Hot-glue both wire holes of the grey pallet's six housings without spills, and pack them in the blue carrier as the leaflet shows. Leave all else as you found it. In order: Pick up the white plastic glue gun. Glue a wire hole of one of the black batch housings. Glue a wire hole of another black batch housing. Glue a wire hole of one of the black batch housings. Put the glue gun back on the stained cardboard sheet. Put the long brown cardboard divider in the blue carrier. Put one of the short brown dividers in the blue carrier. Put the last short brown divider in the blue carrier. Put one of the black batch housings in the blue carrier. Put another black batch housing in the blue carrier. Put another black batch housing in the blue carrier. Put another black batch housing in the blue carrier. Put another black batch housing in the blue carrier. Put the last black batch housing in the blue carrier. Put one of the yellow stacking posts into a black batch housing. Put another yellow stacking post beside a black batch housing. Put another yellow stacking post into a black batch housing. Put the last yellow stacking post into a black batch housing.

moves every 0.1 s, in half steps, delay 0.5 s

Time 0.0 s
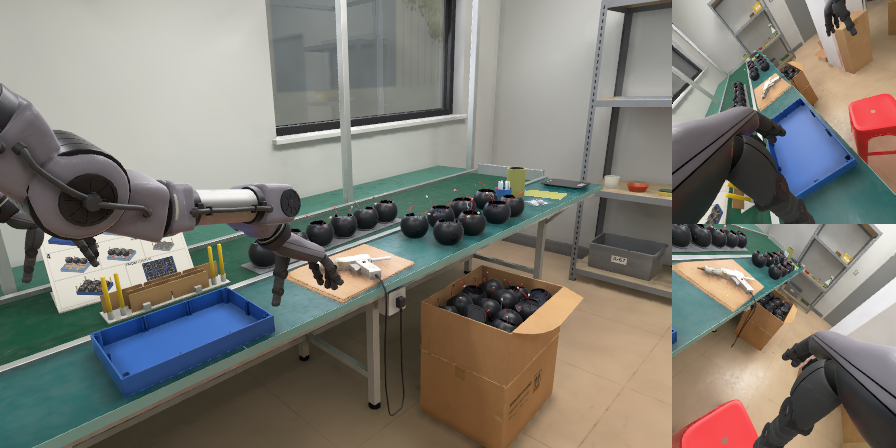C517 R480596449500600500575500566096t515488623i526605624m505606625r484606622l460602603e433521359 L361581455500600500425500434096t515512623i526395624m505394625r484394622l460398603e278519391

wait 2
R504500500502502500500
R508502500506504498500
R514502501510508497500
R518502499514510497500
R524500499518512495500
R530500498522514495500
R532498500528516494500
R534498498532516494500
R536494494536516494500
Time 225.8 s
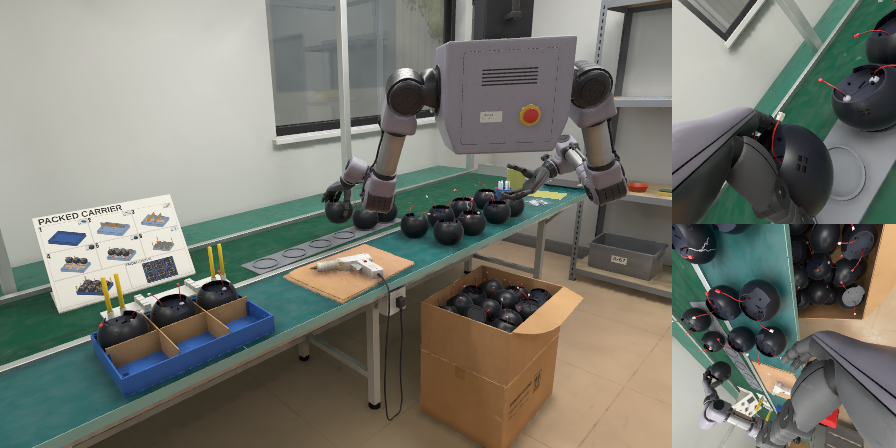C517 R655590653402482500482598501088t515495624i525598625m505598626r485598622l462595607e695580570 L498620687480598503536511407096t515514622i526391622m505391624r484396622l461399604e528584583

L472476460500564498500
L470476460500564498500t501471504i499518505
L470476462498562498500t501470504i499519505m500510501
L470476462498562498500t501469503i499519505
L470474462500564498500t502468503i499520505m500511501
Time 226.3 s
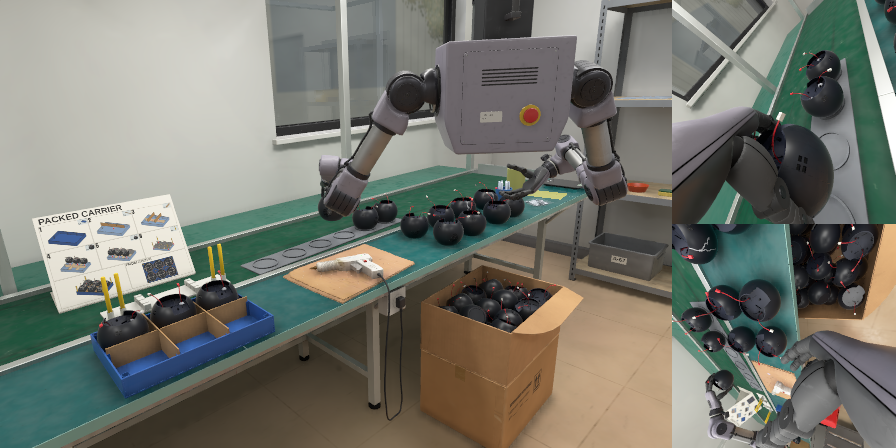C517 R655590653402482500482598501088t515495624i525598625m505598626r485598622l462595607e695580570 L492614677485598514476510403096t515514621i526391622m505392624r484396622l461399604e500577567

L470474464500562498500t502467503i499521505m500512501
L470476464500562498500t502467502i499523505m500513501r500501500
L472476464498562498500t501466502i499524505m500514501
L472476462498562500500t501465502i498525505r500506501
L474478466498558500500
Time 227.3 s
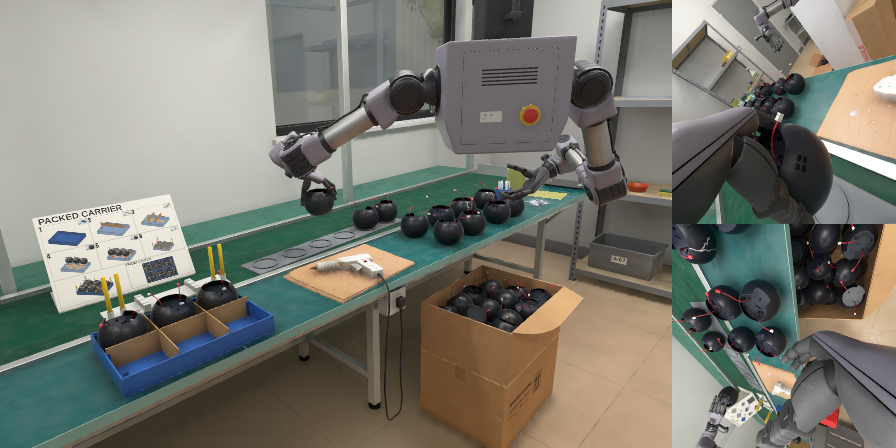C517 R654590653402482500482598501088t515495624i525598625m505598626r485598622l462595607e695580570 L480602657507598520402510481096t515512623i526390622m505390624r484396622l461399604e474549570

hold
L498498500
L496498498t501464502i498528506r500508502
hold
L498498500
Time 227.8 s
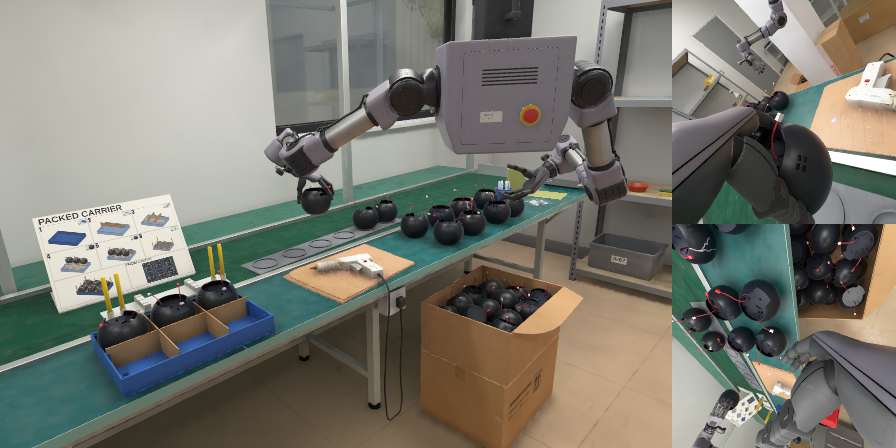C517 R655590653402482500482598501088t515495624i525598625m505598626r485598622l462595607e695580570 L477600653511598517401510503096t515512623i526390622m505389624r484396622l461399604e475549574

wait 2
B499500500
B495502500
Lt500465502i498528506 B490504500
B484507500
B479509500
B474511500
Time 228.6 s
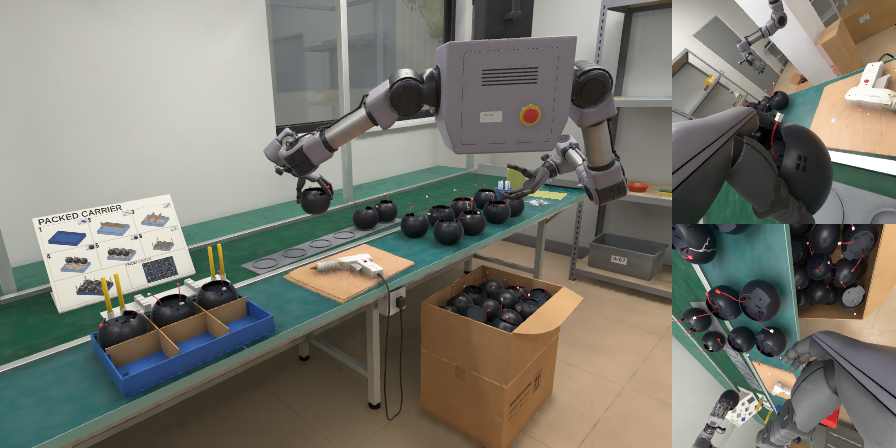C517 R655590653402482500482598501088t515495624i525598625m505598626r485598622l462595607e695580570 L476600653511598517401510503096t515512623i526390622m505390624r484396622l461399604e475549574

B469512500
B465514500
B460517500
B456519500
Lt500466502i498529506 B452520500
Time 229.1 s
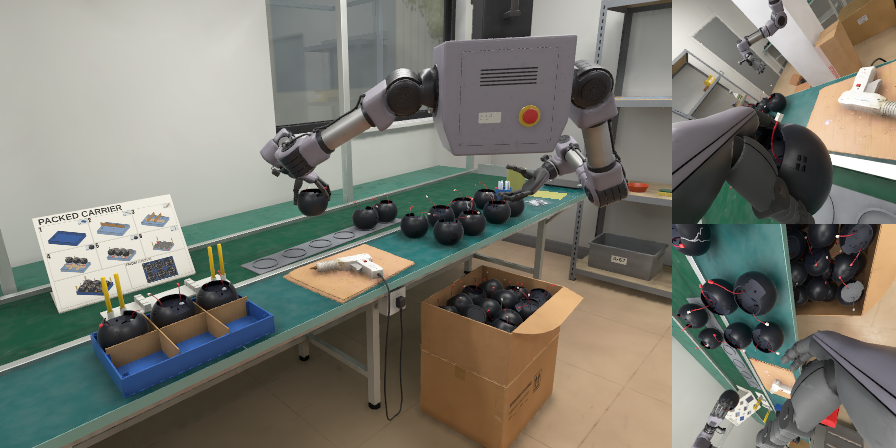C517 R652590647402482500482598501088t515495624i525598625m505598626r485598622l462595607e692580563 L473600647511598517401510503096t515512623i526390622m505390624r484396622l461399604e472549568

B449521500
B446522500
B442524500
B441525501
B437526501
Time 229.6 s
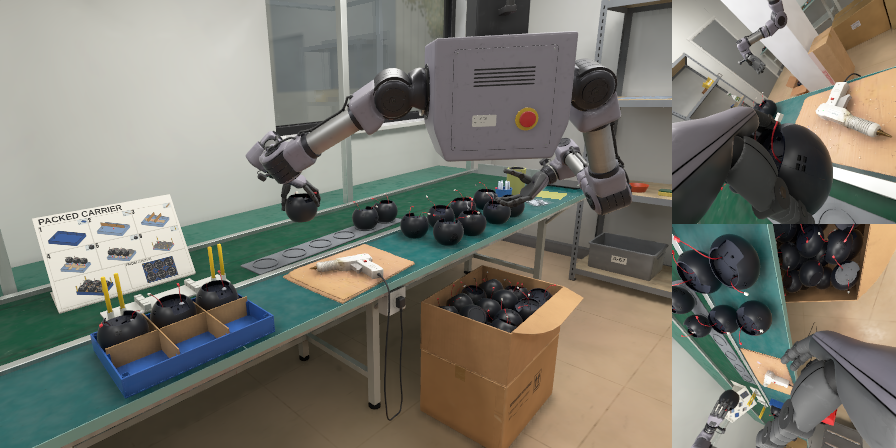C517 R642590627402482500482598501088t515495624i525598625m505598626r485598622l462595607e682580544 L464600627511598517401510503096t515512623i526390622m505390624r484396622l461399604e462549548

B436526500
Lt500467502i498529506 B435527500
B434528500
B434528500
B432528500
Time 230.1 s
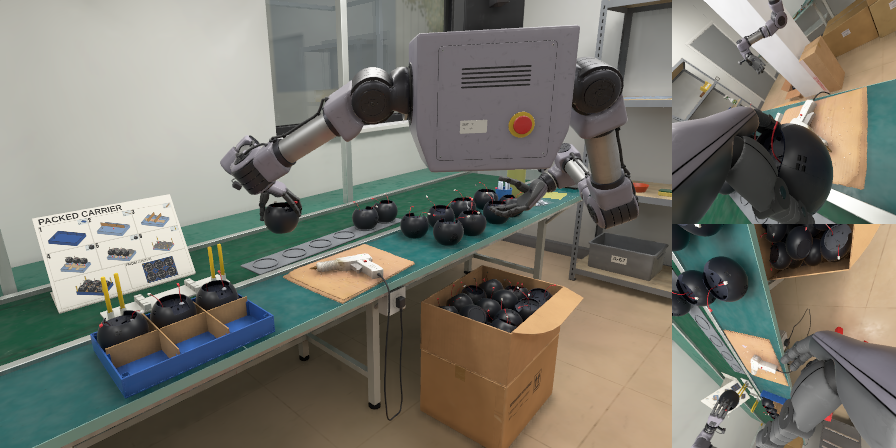C517 R627590598402482500482598501088t515495624i525598625m505598626r485598622l462595607e668580514 L449600597511598517401510502096t515512623i526390622m505390624r484396622l461399604e448549518

B433528500
B435527500
B435527500
Lt499468502i498529506r500509502 B435527500
Li498529506 B437527500
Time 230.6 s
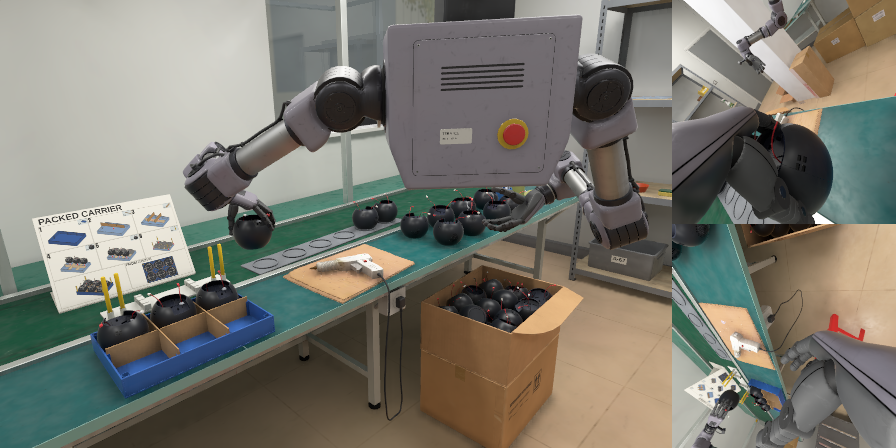C517 R610590563402482500482598501088t515495624i525598625m505598626r485598622l462595607e651580479 L432600562511598517401510502096t515512623i526390622m505390624r484396622l461399604e430549483

Li498529506 B439525500
Li498529506 B442524500
Lt499469502i498529506 B445523500
Li498529506 B449522500
Li498530506 B452520500
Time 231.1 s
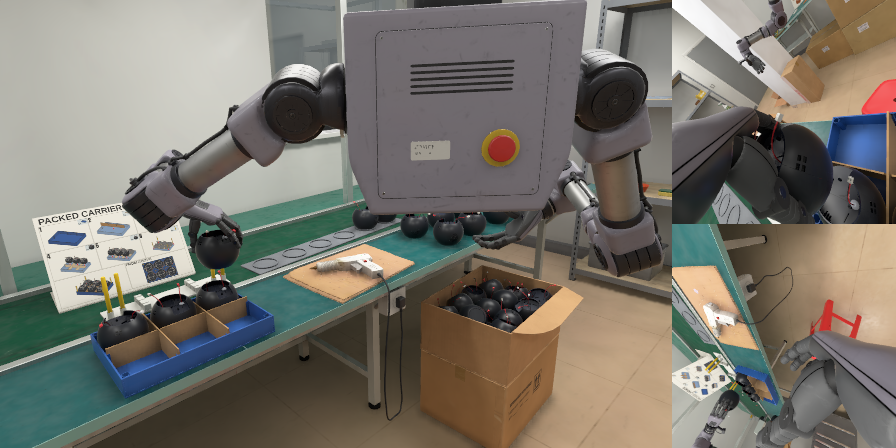C517 R593590527402482500482598501088t515495624i525598625m505598626r485598622l462595607e634580444 L415600526511598517401510502096t515512623i526390622m505390624r484396622l461399604e413549448

Li498530506 B456518500
Li498530506 B461516500
Li498530506 B465514500
Li498530506 B470513500
Li498530506 B474511500
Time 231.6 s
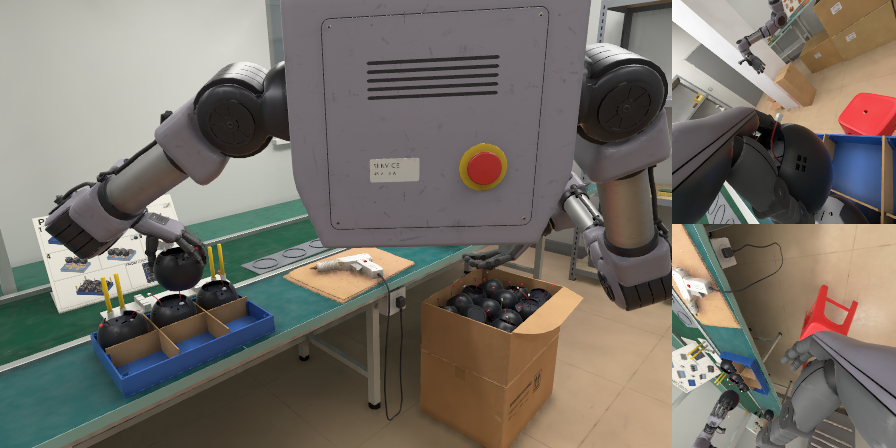C517 R578590497402482500482598501088t515495624i525598625m505598626r485598622l462595607e619580413 L400600496511598517401510502096t515512623i526390622m505390624r484397622l461399604e398549417

Li498530506 B479509500
Li498530506 B485506500
Li498530506 B491504500
Li498530506 B495502500
Li498530506r500509502
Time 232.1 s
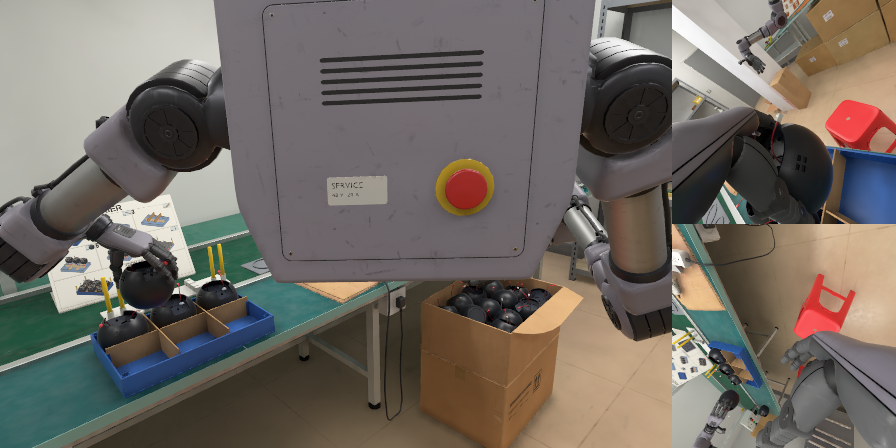C517 R568590476402482500482598501088t515495624i525598625m505598626r485598622l462595607e609580393 L390600476511598517401510502096t515512623i526390622m505390624r484397622l461399604e388549397

Li498530506r500509502
Li498530506r500509502
Li498530506r500509502
Li498530506r500509502
Li498530506
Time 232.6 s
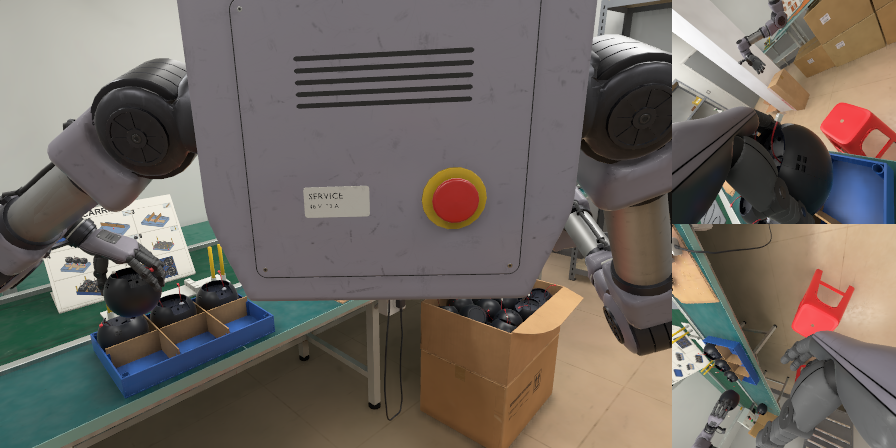C517 R565590469402482500482598501088t515495624i525598625m505598626r485598622l462595607e605580385 L386600469511598517401510502096t515512623i526390622m505390624r484397622l461399604e385549390

Li498530506r500508502
Li498530506
Li498530506r500508502
Li498530506
L498518500i498530506
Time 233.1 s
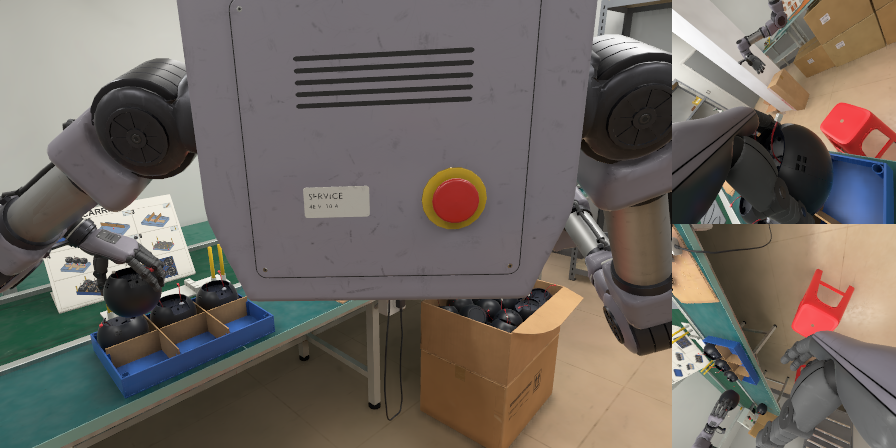C517 R565590469402482500482598501088t515495624i525598625m505598626r485598622l462595607e605580386 L386600468511598517401510502096t515512623i526390622m505390624r484397623l461399604e385549390

L498546498i498530506
L500562496i498531506r500509502
L498564498i498531506r500509502
L496564498i498531506r500509502
L496564498i498531506r500508501
L496562498i498531506
L498564498i498531506r500508502
L498562500i498531506r500509502
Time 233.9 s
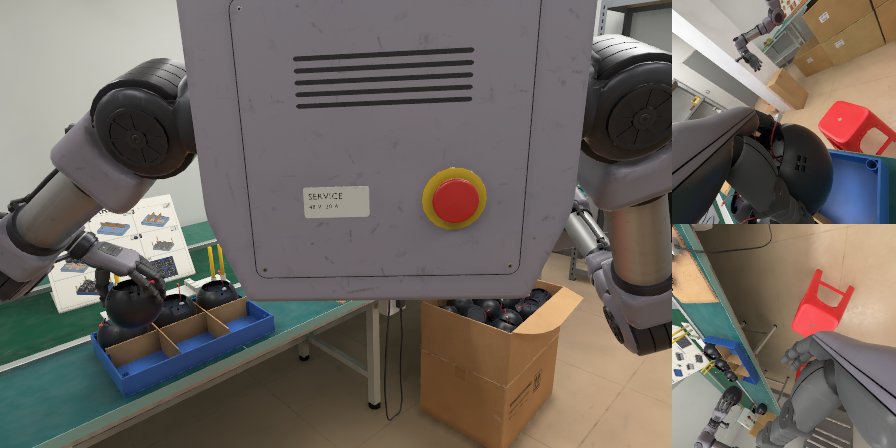C517 R565590469402482500482598501088t515495624i525598625m505598626r485598622l462595607e605580385 L386608468511598517401511502096t515512623i526390622m505390624r484397623l461399604e388553391

L498560500i498531506r500509502
L498546502i498531506r500509502
L500532500i498531506r500509502
L500516500i498531506r500509502
L498506500i498531506r500509501
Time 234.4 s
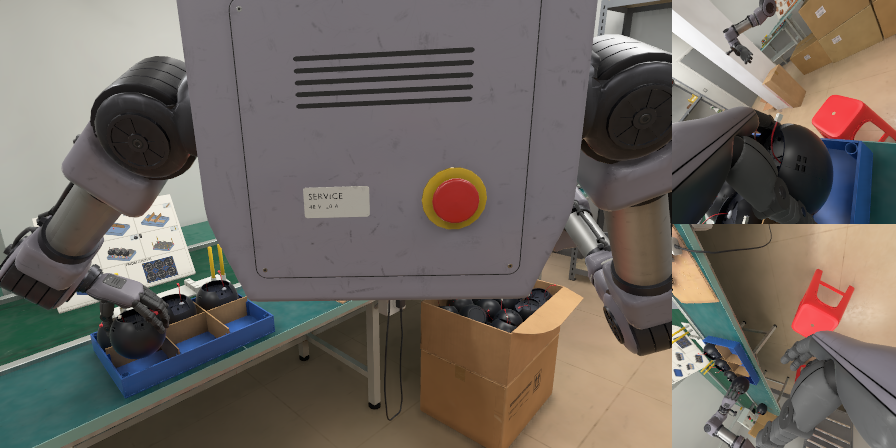C517 R564590469402482500482598501088t515495624i525598625m505598626r485598622l462595607e605580385 L385626467511598517401511502096t515512623i526390622m505390624r484397623l461399604e396559398

Li498531506r500509502
Li498532506r500509502
L500506500t499471503i499527506m500515502r500508502
Lt500487503i500512504m500507501r500504501
Lt500501500i500500501m500501500r500500499
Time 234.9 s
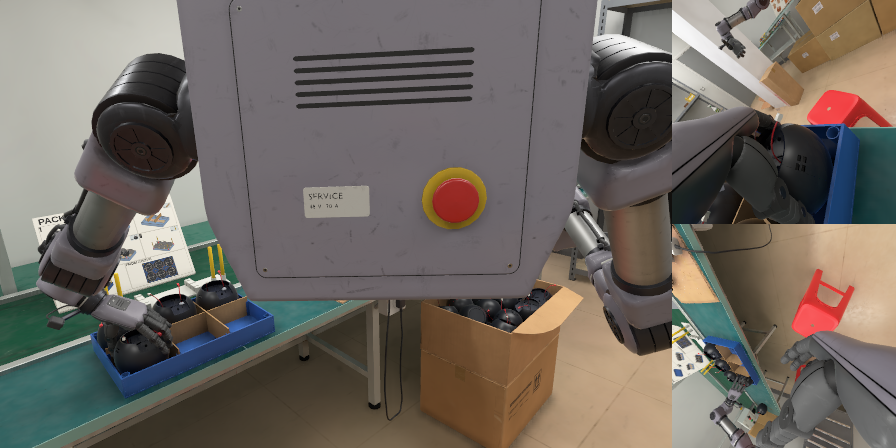C517 R564590469402482500482598501088t515495624i525598625m505598626r485598622l462595607e605580385 L385637467511598517401511503096t515512623i526390622m505390624r484397623l461399604e402559407

Li500500499m500499500l500499500
L500504500i500502500m500499499r500499500
Lt500499500i500502500r500499500l500498499
Lt499500500i500499500m500499499r500498499l499497498
Lt500503499i500497498m500496497r499495497l499494496
Lt500506498i500497498r499493496
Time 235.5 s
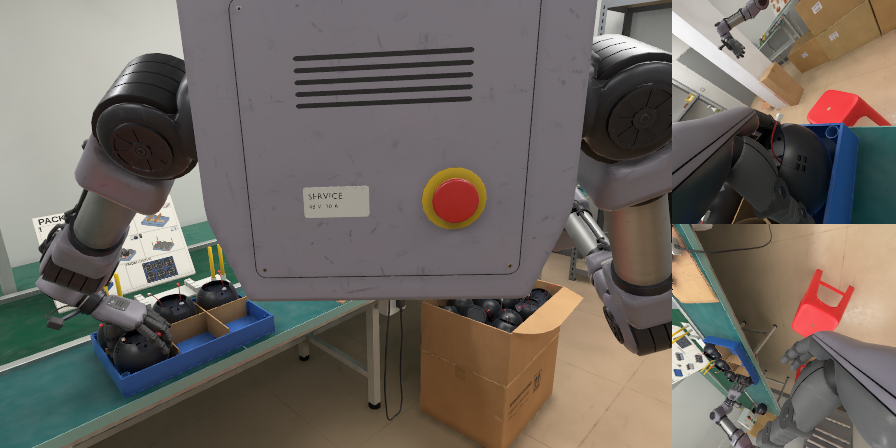C517 R564590469402482500482598501088t515495624i525598625m505598626r485598622l462595607e605580385 L385637467511598517401511503096t515514622i527387621m505389624r484396623l461399604e402559408

Lt500504498i500498498m500499499
Lt500500499i500500499m500501500r500499500
Li500502501r500501501
Li500502502m500502501l500498499
L500496500t500504497i500498499m500497498r500497498l498492494
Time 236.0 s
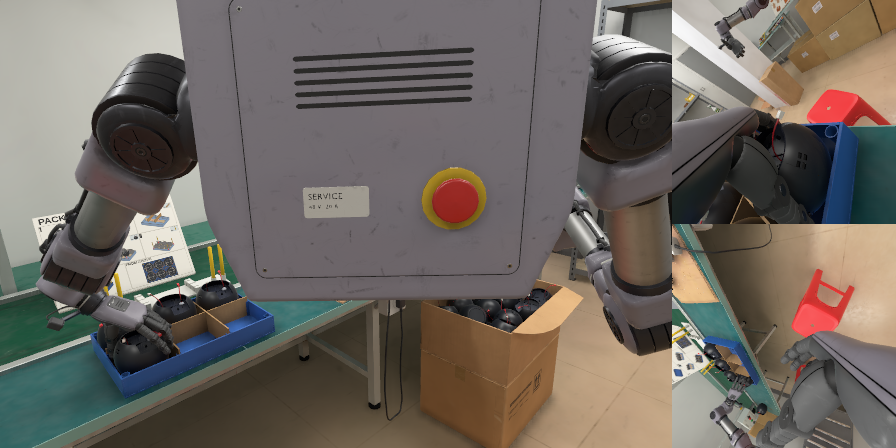C517 R564590469402482500482598501088t515495624i525598625m505598626r485598622l462595607e605580385 L385638467511598517401511503096t515516621i527385619m505386622r484392621l460399603e402559408

L498470502t500508497i501494496m500494496r499493495l498493495
L498438502t500507497
L504426502i500498498m500498498l499496497
L515428509500498498500i500501500
L529434520500494498500i500502502m500501501r500499500l499496497
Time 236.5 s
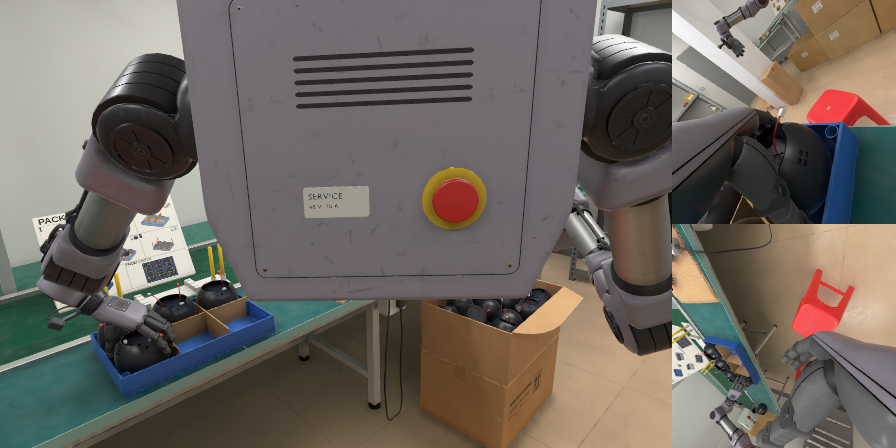C517 R564590469402482500482598501088t515495624i525598625m505598626r485598622l462595607e605580385 L385638467511598517401510502096t515518620i527384618m505385621r483388619l460397602e402559408

L538444528500492498500l499497497
L529466520i500501501
L510490507i500501500
Ll499497498
hold
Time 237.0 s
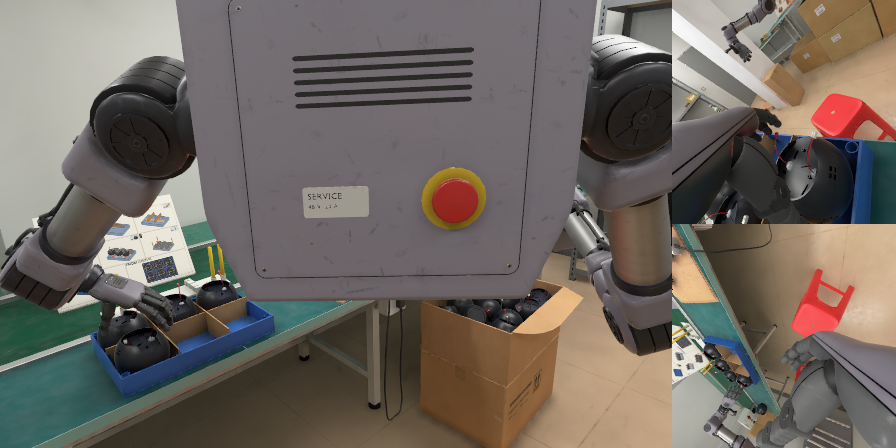C517 R564590469402482500482598501088t515495624i525598625m505598626r485598622l462595607e605580385 L386623468510598517400510502096t515525617i528380615m505380617r483382614l458389597e395559396

Ll500498498
hold
L502500502
hold
hold
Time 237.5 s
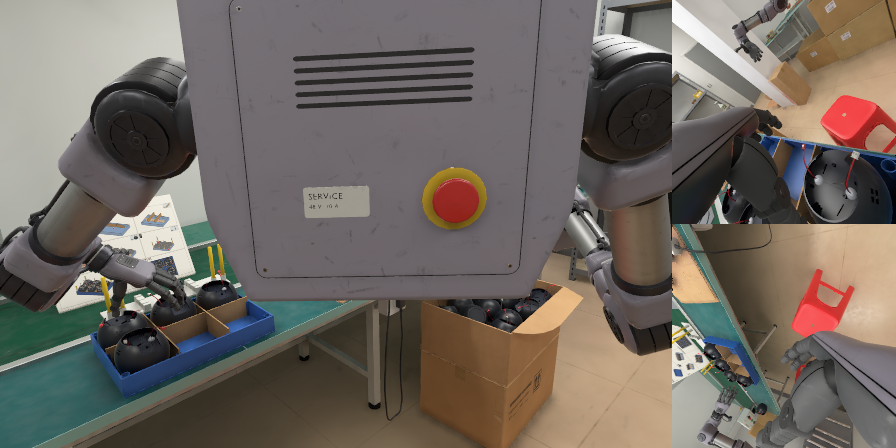C517 R564590469402482500482598501088t515495624i525598625m505598626r485598622l462595607e605580385 L391615472510598517401510498096t515524617i527382617m505381618r483381614l458388596e393558394

hold
hold
B502500499
B507500497
B513500496
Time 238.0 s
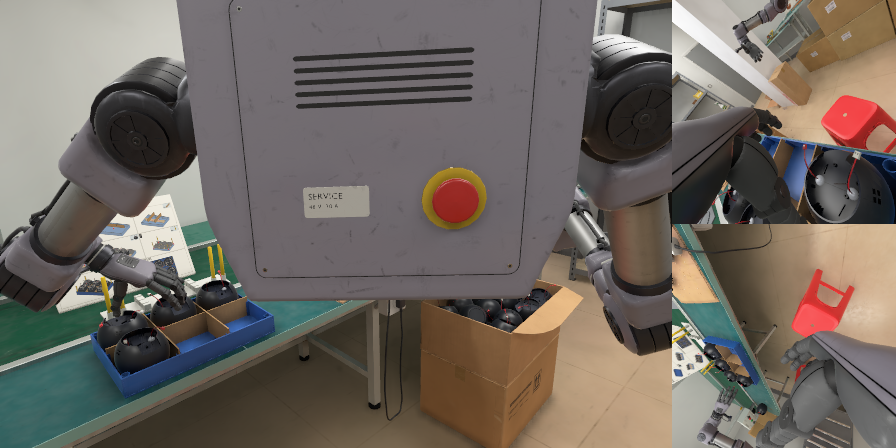C517 R564590469402482500482598501088t515495624i525598625m505598626r485598622l462595607e605580385 L392615473510598517401511498096t515524617i527382617m505381618r483381614l458386594e393558394

B519501494
B524501491
B529501489
B534501488
B539501486
B543501485
B548501483
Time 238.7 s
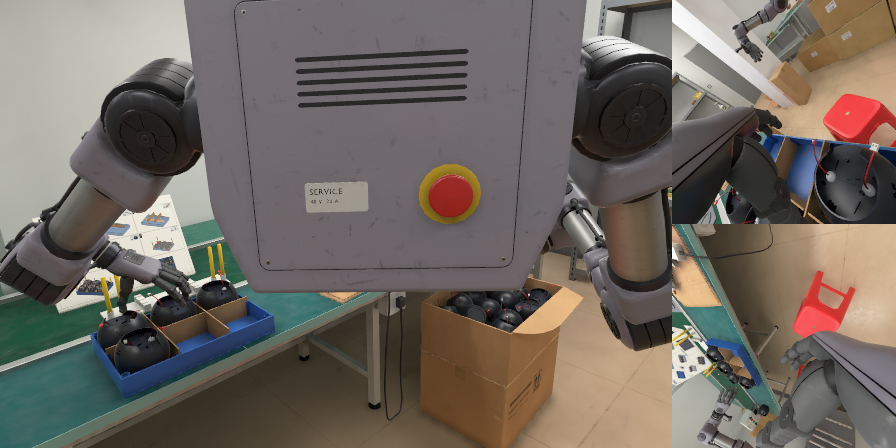C517 R566590473402482501482598501088t515495624i525598625m505598626r485598622l462595607e606580389 L393615479510598517401511499096t515524617i527382617m505381618r483381614l458386594e394558401

B552501482
B556501480
B559501479
B562501478
B565501477
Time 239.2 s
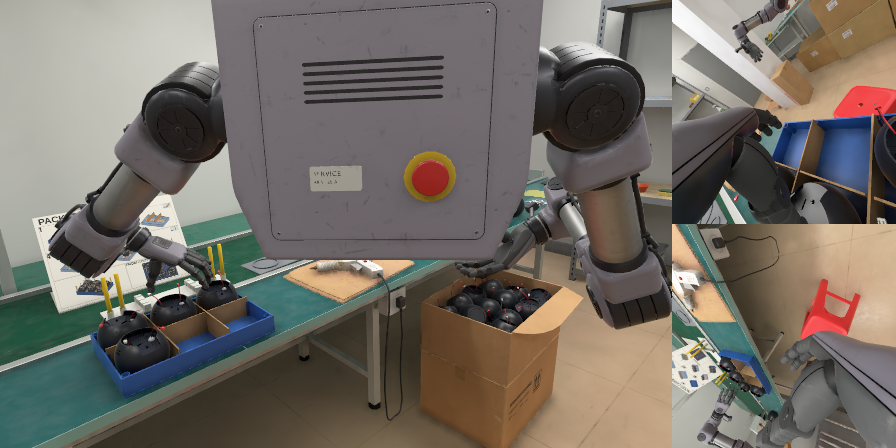C517 R573590490402482506482598502088t515495624i525598625m505598626r485598622l462595607e608580404 L400615504511598517401511504096t515524617i527382617m505381618r483381614l458386594e398558426

B569501475
B570501475
B571501475
B573501474
B572501474
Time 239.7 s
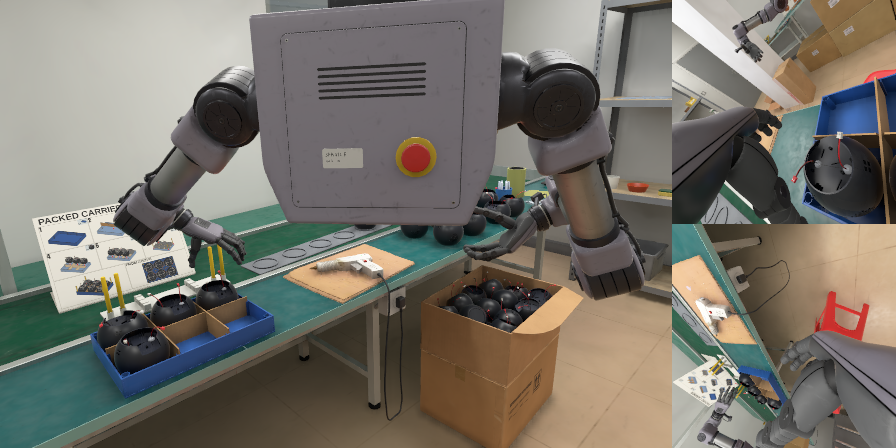C517 R584590513402482513483598504088t515495624i525598625m505598626r485598622l462595607e614580427 L413615539512598516401511511096t515524617i527382617m505381618r483381614l458386594e405558465

B573501474
B572501475
B573501474
B571501474
B571501475
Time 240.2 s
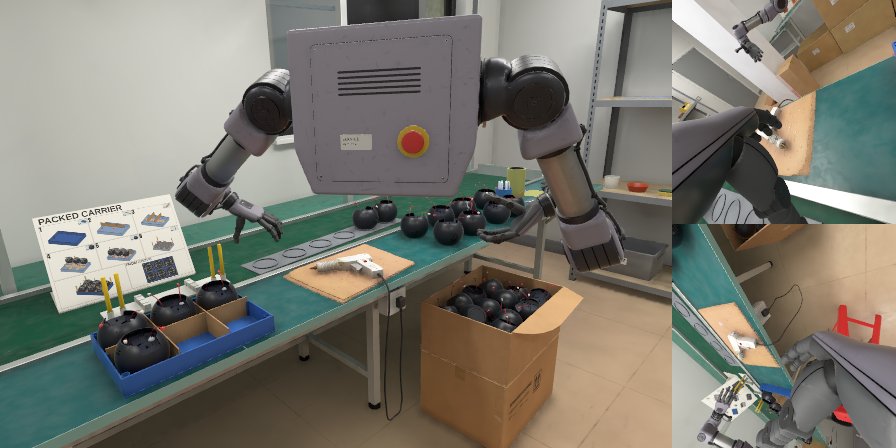C517 R603590547404482523483598506088t515495624i525598625m505598626r485598622l462595607e623580456 L436615590514598515403511521096t515524617i527382617m505381618r483381614l458386594e419558514

B569501476
B567501476
B563501477
B563501478
B559501479
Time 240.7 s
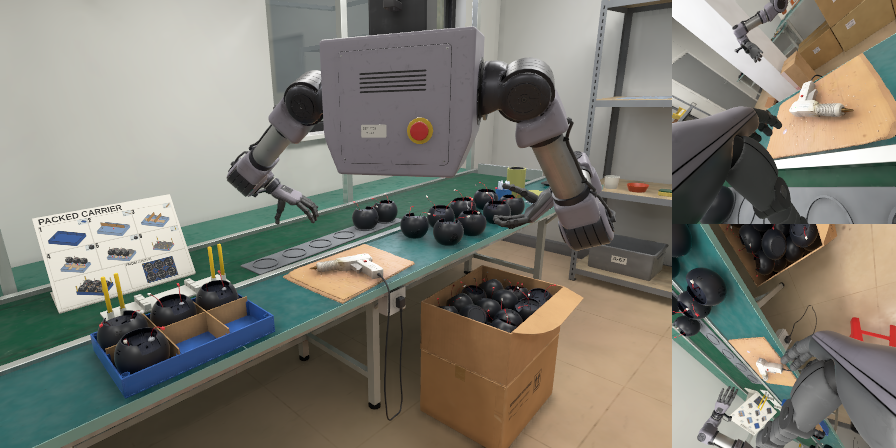C517 R623590574407482531484598507088t515495624i525598625m505598626r485598622l462595607e636580484 L460615632515598513405511530096t515524617i527382617m505381618r483381614l458386594e439558562

B555501480
B550501482
B546501484
B542501485
B538501486
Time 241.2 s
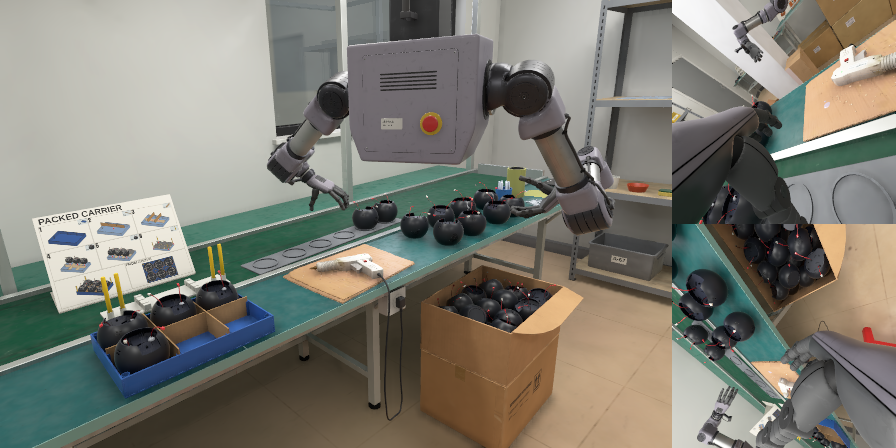C517 R647590602410482540484598509088t515495624i525598625m505598626r485598622l462595607e650580509 L491615676516598512409511539096t515524617i527382617m505381618r483381614l458386594e460558604

B533501488
B527500491
B522500493
B517501494
B512501495
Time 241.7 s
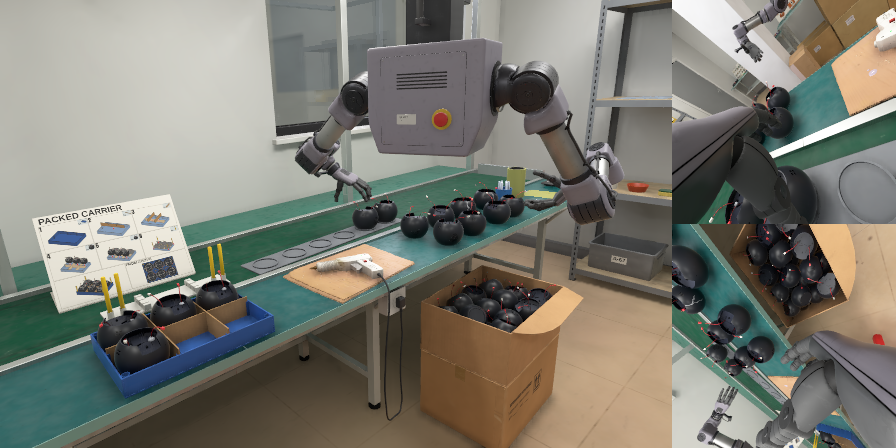C517 R665590619413482546485598510088t515495624i525598625m505598626r485598622l462595607e662580526 L514615704517598511412511545096t515524617i527382617m505381618r483381614l458386594e479558634

B506500497
hold
hold
hold
hold
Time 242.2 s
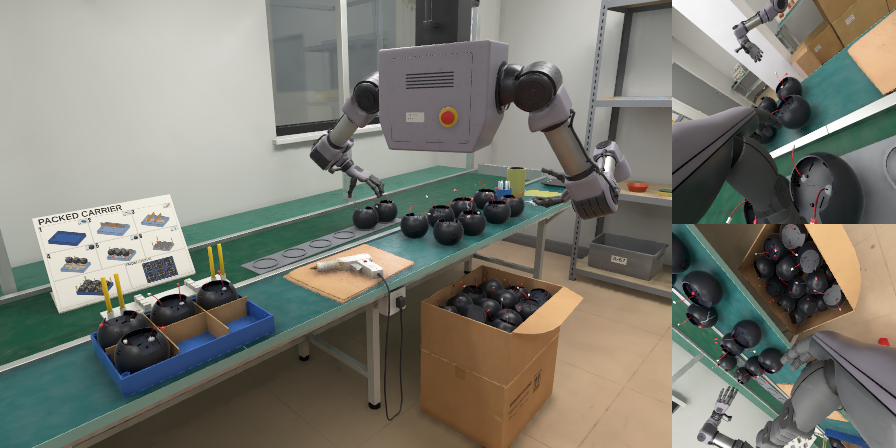C517 R675590628415482549485598510088t515495624i525598625m505598626r485598622l462595607e668580535 L528615718518598510413511548096t515524617i527382617m505381618r483381614l458386594e490558649

hold
hold
L496534500
L490566499
L490578495
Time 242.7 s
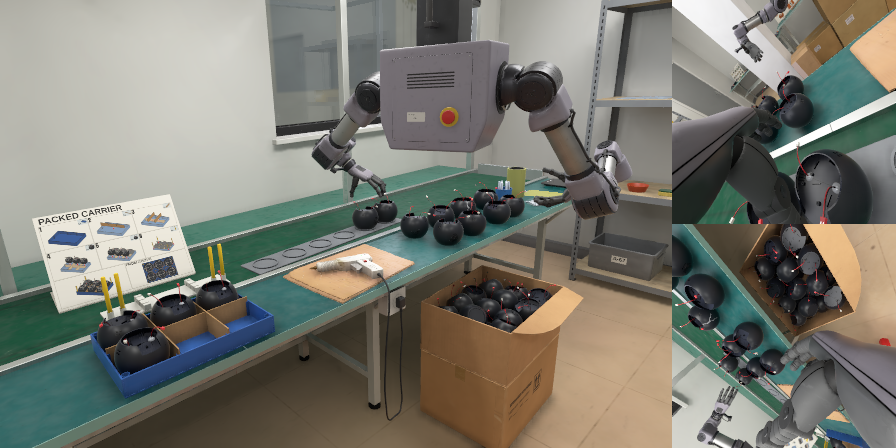C517 R676590628415482550485598510088t515495624i525598625m505598626r485598622l462595607e669580536 L529615719518598510413511549096t515524617i527382617m505381618r483381614l458386594e491558651

L490574497
L494564500
L500544502t500498500i500501501m500502501r500503502l500501501
L500530500t500495502i499505503m500505503r501506504l501504504
L498520500t500495502i499505503m500505503r501506504
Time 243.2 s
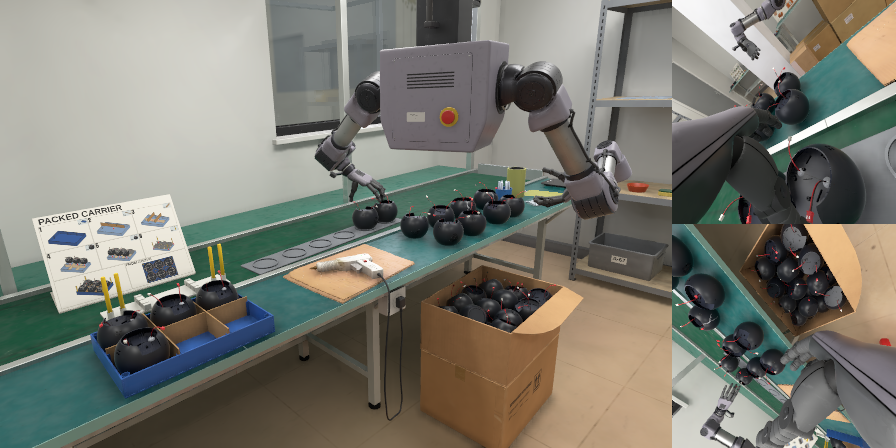C517 R676590629415482550485598510088t515495624i525598625m505598626r485598622l462595607e669580536 L528622719518598510413511549096t515524617i527382617m505381618r483381614l458386594e495560652

L498512500t500495503i499505503m500505503r501506503l501505503
Lt500497502i500504503m500505503r500504502l501505503
Lt500499500i500504502l501504503
Lt500498500i500502500m500501499r500503502l501503503
Lm500499499
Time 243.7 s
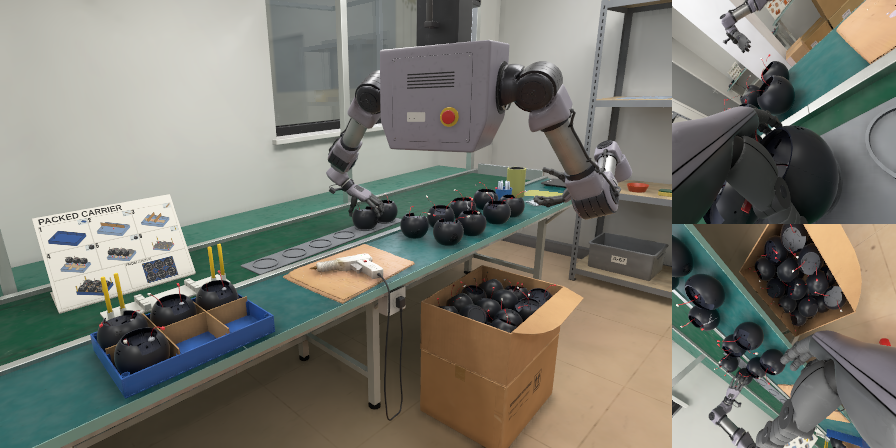C517 R676590629415482550485598510088t515495624i525598625m505598626r485598622l462595607e669580536 L527637719518598510413511549096t515522618i527384618m505383619r483384616l458387596e505562656

Lt500494502i500505502m500503501r500504502l501504502
Lt500494502r500504501l501503502
Lt500494502i500505503
L502500500t499494502i500507503m500503501l500501501
Lt499493501i499509503m500504501r500501500
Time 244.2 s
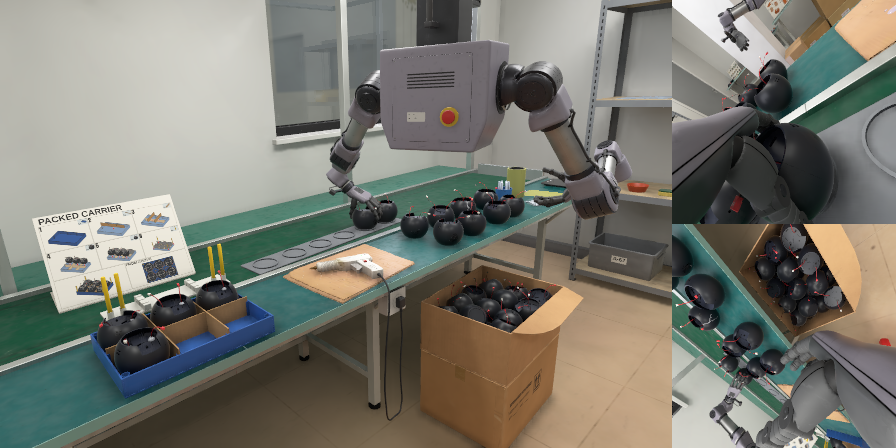C517 R676590629415482550485598510088t515495624i525598625m505598626r485598622l462595607e669580536 L527639719518598510413511549096t515518620i527389621m505390623r483390620l459394600e507562656

Lt499492502i499510503
L502500500t500490502m500505501
L500490500
L498474500500498502500t500488502i499509503
L486450497495488512500t500487502i499511503m500506501
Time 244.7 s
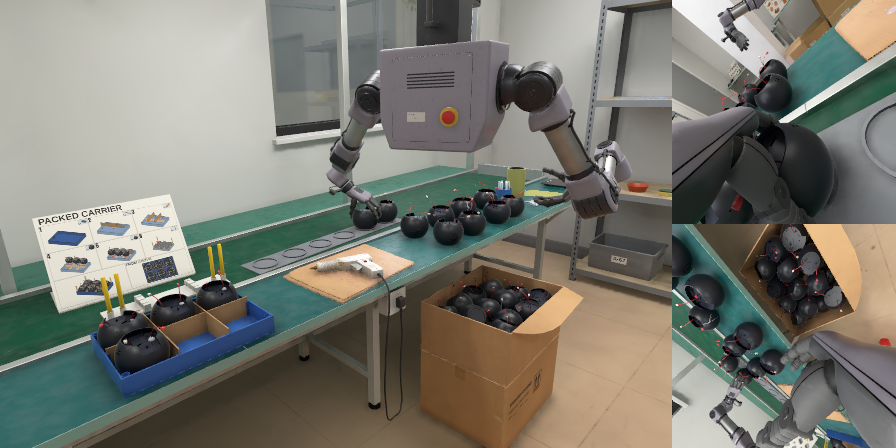C517 R676590629415482550485598510088t515495624i525598625m505598626r485598622l462595607e669580536 L526639719518598510413511549096t516514621i527389621m505390623r484395622l460398603e506562656

L475428490491480521500
L463424484488470531500t500486502i499513504m500507501
L457430481486462539500t500485503m500508502
L457434479483458541500
L457438481485456541500t500482503i499514504
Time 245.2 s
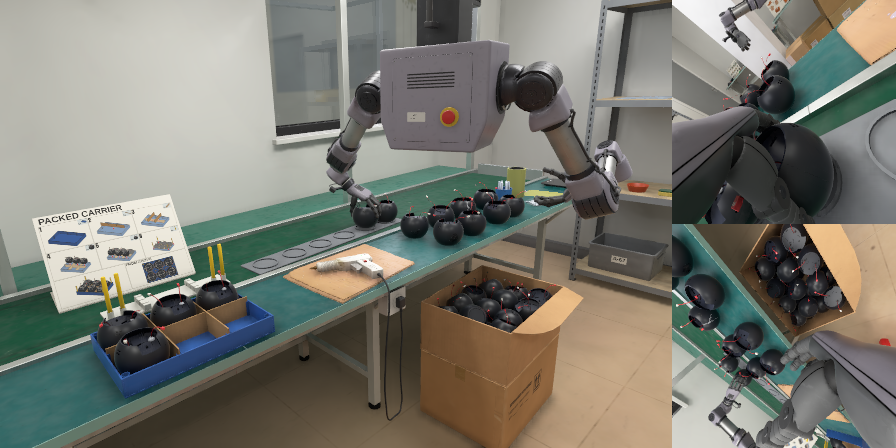C517 R676590628415482550485598510088t515495624i525598625m505598626r485598622l462595607e669580536 L526635719516598510412509547096t515513622i526390621m505390623r484396622l460399604e503562654

L459450483490454539500t501480503i499514504
L463460486494452538500
L467470486498450536500t501478503i499516504m500509501
L471478488504448534500
L477486489508446531500t502476503i499517505m500510501
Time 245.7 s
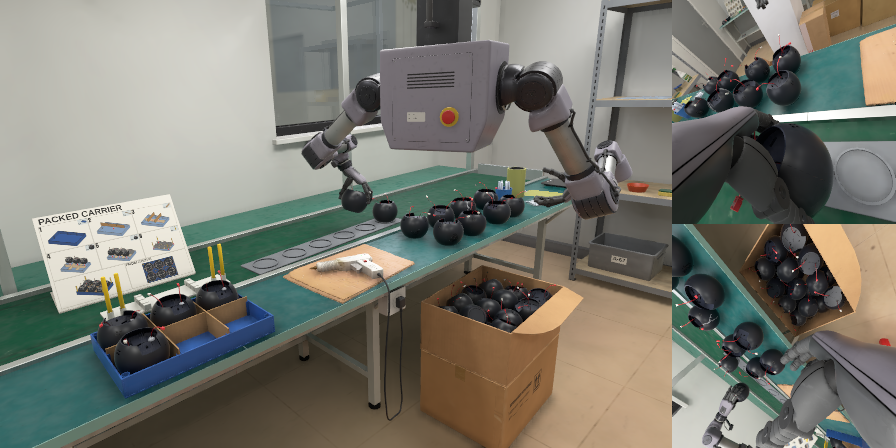C517 R676590628415482550485598510088t515495624i525598625m505598626r485598622l462595607e669580536 L514616713480598496403481517096t515514621i526391622m505391624r484396622l460399604e482557645

L481492491512448529500
L487498491516448525500t502474503i499519505m500511501
L493500492523448519500t501473503
L496502494527448516500t501472503i499521505
L502504496529448512500t502471503
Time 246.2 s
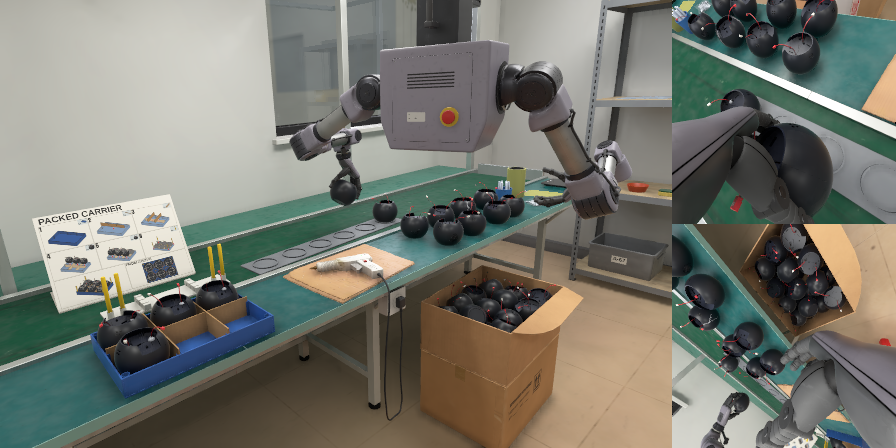C517 R676590629415482550485598510088t515495624i525598625m505598626r485598622l462595607e669580536 L504606709454586478418449473096t515513622i526391622m505391624r484396622l460399604e472549642

L510504495534448506500t502469503i498522505m500512502
L512500493536450502500
L516494493538452496500t502467503i498523506m500513502
L522488493541454492500t502466503i498524506m500514502
L526480494541458487500t502465502r500501500
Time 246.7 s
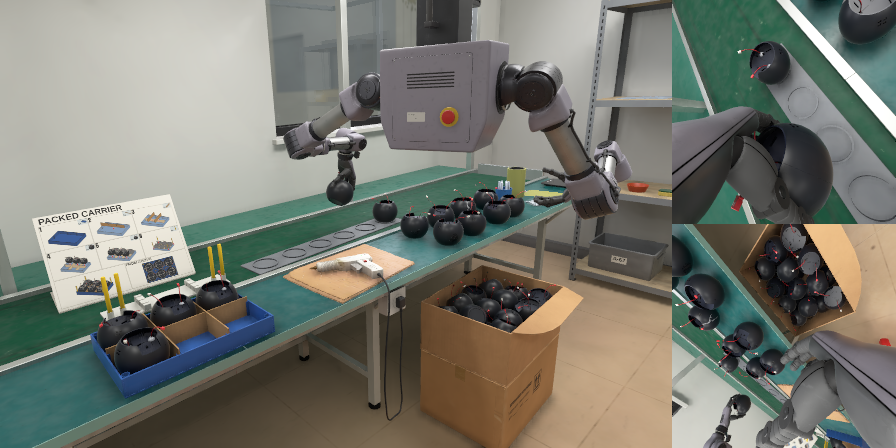C517 R676590628415482550485598510088t515495624i525598625m505598626r485598622l462595607e669580536 L501606706450581471450445433096t515513622i526391622m505391624r484396622l460399604e467547637

L529476492543460483500t502464502i498526506
L531474492545460481500t502463502i498527506m500515502r500507502
L533476490541462481500
L523484491527474486500
L506494498
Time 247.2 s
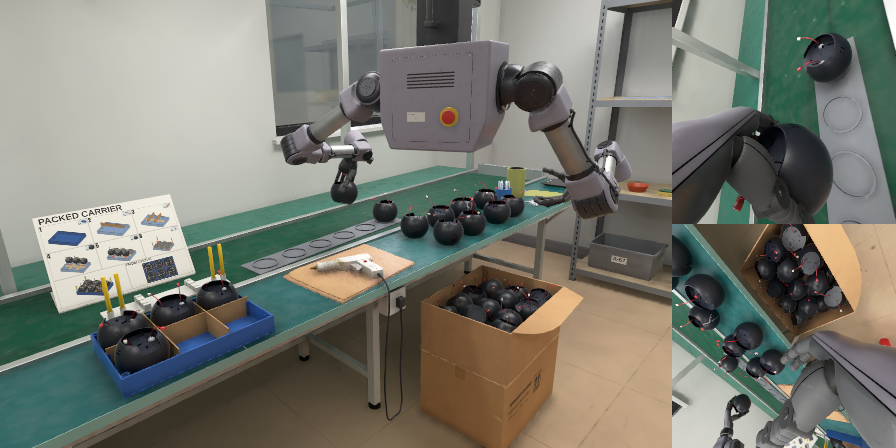C517 R676590629415482550485598510088t515495624i525598625m505598626r485598622l462595607e669580536 L505605705463591480490475404096t515512622i526390622m505390624r484396622l460399604e465550630

hold
hold
hold
B499500503
Lt501465502i498528506 B497500510
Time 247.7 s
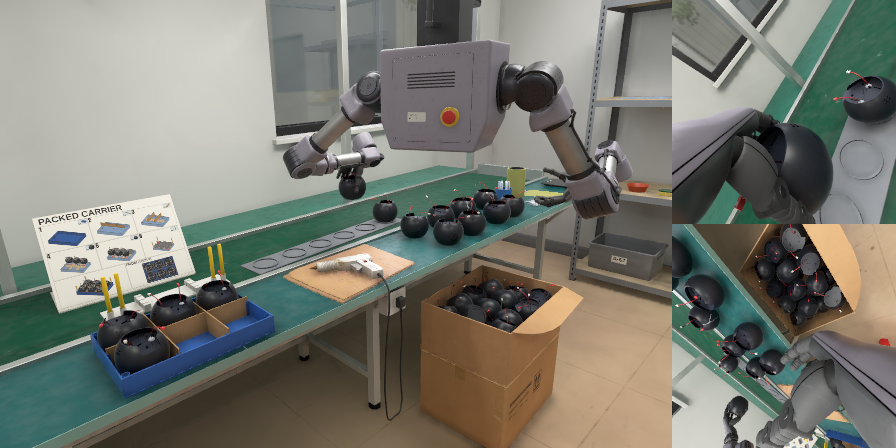C517 R677590628415482550485598510088t515495624i525598625m505598626r485598622l462595607e669580536 L514600703481598506523510403096t516512623i527389621m505390624r484396622l460399604e468560621

B495501518
B493501527
B490501534
B488501540
B487502547
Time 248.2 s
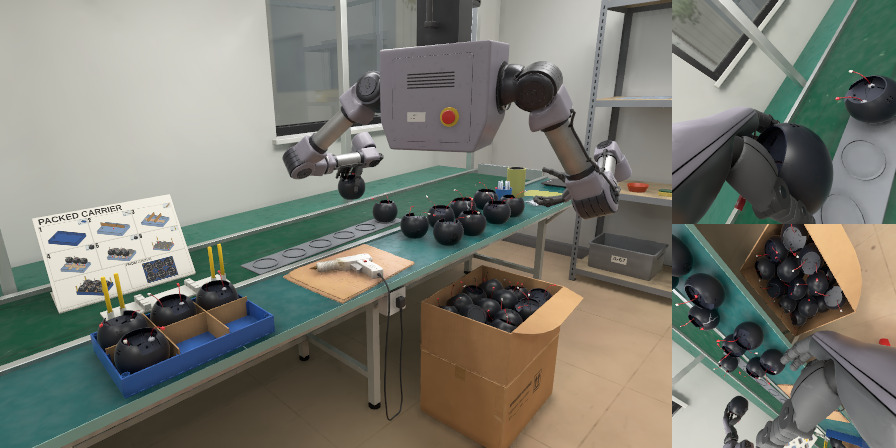C517 R676590629415482549485598510088t515495624i525598625m505598626r485598622l462595607e669580536 L513600703481598505523510403096t516512623i527389621m505390624r484396622l460399604e468560620

B485502554
B483501560
B482501564
B481502569
L500498500502500502500 B480502573
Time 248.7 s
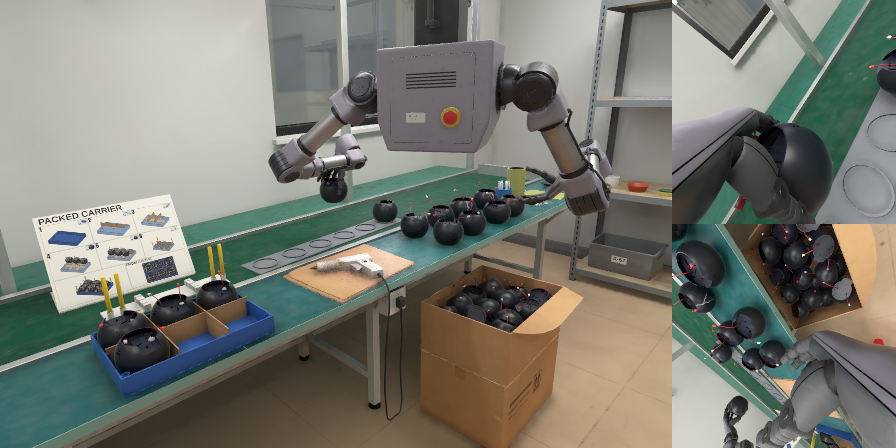C517 R663590637409482538484598508088t515495624i525598625m505598626r485598622l462595607e668580543 L492600691481598503535510407096t516512623i527389621m505390624r484396622l460399604e458560605

B479501575
B478501579
Lt500466502i498529506 B478502581
B478502582
B477502583
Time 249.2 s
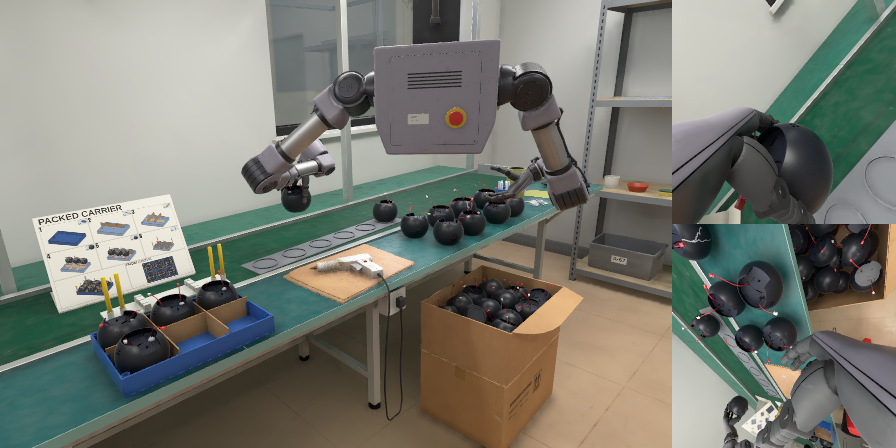C517 R634590649403482515483598504088t515495624i525598625m505598626r485598622l462595607e662580559 L455600660480598498556510418096t516512623i527389621m505390624r484396622l460399604e444559570

B477501582
B477501579
B478502580
B479502576
B480502572
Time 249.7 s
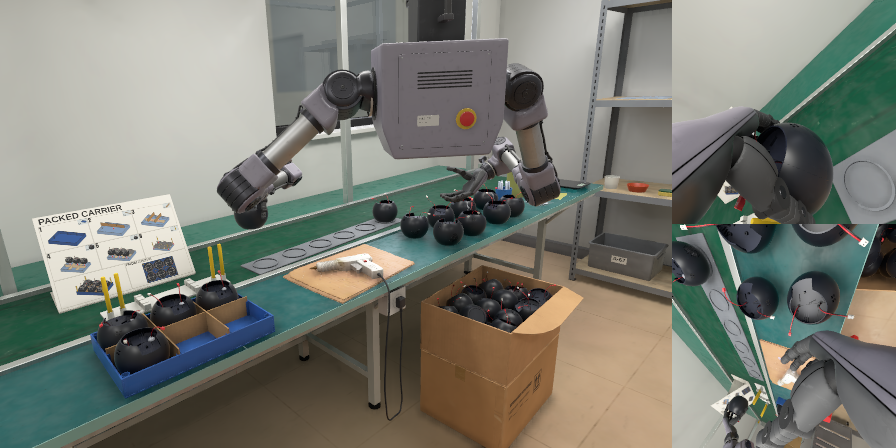C517 R596590654403482485482598499088t515495624i525598625m505598626r485598622l462595607e650580576 L422599610481598493579511439096t516512623i526389621m505390624r484396622l460399604e439560521

B481501569
B482501564
B484502557
B486502551
Lt500467502i498529506r500507502 B488501545
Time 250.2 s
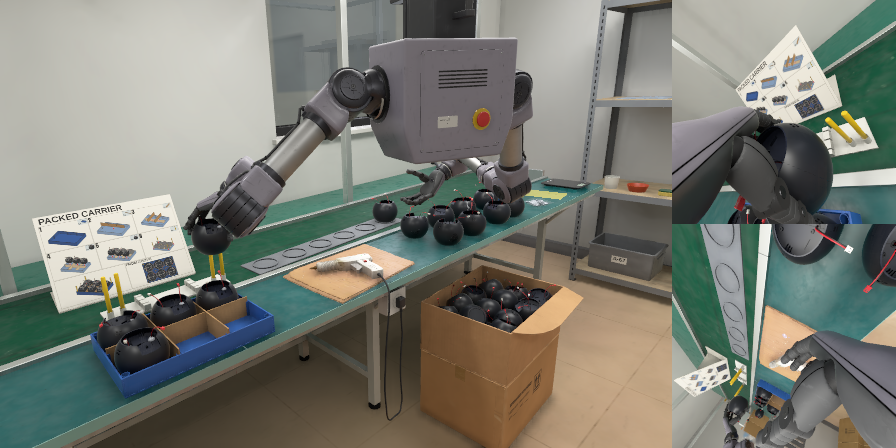C517 R562590647410482459483598494088t515495624i525598625m505598626r485598622l462595607e634580588 L407600558484598488592511462096t515512623i526389621m505390624r484396622l460399604e449560473

B489501539
B491501532
B493501524
B496501517
B498500509
